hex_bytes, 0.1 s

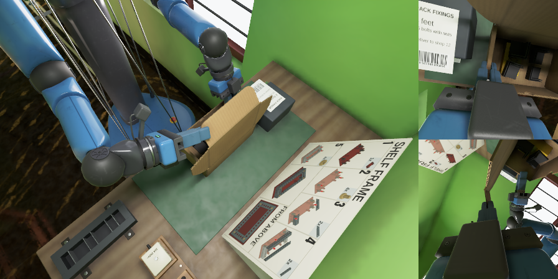R -10 495 254, 84 28 47, -53 66 54, 2. L 84 656 432, 32 89 -33, -72 0 -70, 9. Base. Camera 730, 1 90 43, 100 -1 0

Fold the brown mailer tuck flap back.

80384080489980969CFF1800800800800800800E99800800800
